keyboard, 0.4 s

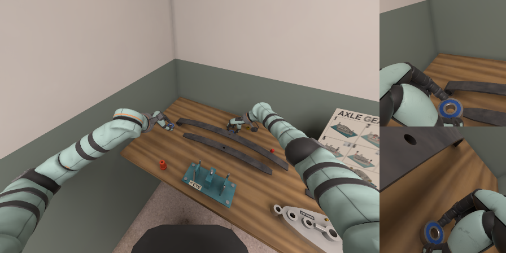R 250 577 511, 0 100 0, -87 0 49, 16, tips 13 19 104, 13 58 105, 5 36 58. L -82 388 376, 59 79 16, 26 0 -97, 17, tips 13 -18 105, 12 -58 106, 5 -37 55. Base. Head 0 41. Camera 589, 0 73 69, 100 0 0

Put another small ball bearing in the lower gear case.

R> d1 r10 x15 index 0 1 0 middle 0 0 -2 L> x14
